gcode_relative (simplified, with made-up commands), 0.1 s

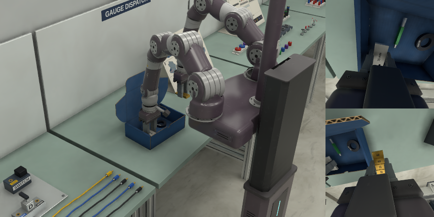R 448 -177 147, -1 0 -100, 0 -100 0, 28. L 433 72 52, -1 0 -100, 0 -100 0, 34. Base. Camera -661 1240 1174, 56 -64 -53, -75 -67 2

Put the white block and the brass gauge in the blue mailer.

T1 G91 G1 X0.0 Y0.0 Z0.0 A0.0 B0.0 C0.0 S0.4
T2 G91 G1 X-0.3 Y0.4 Z-9.7 A0.0 B0.0 C0.0 S24.3
